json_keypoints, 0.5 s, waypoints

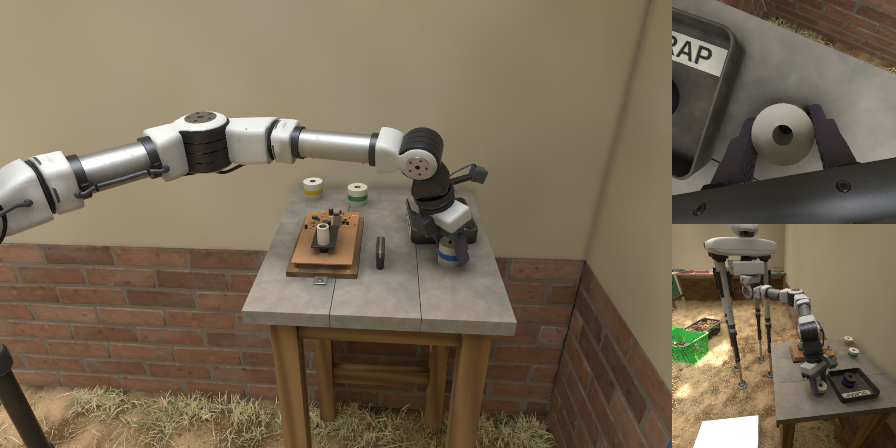R 982 13 23, 38 9 -92, 25 -97 1, 45. Camera 590 -670 496, 21 85 -47, 97 -26 -3
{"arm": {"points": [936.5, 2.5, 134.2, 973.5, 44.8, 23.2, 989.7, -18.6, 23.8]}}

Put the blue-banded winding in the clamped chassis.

{"arm": {"points": [910.2, 19.9, 214.2, 948.3, 57.4, 103.2, 962.1, 3.6, 103.7]}}
